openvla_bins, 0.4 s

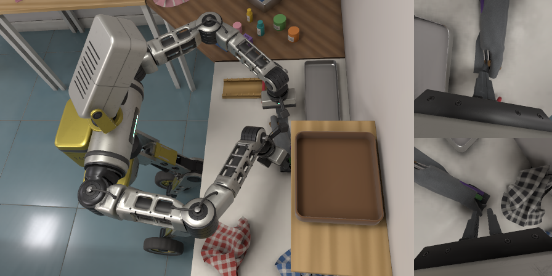R 249 84 1232, 54 42 73, 65 35 -68, 20. L 264 -88 1333, 23 46 86, -97 6 23, 0. Base. Camera 1222, -17 -45 -88

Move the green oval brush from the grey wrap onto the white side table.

132 125 129 103 100 91 47 127 128 132 129 125 129 1 128 128 128
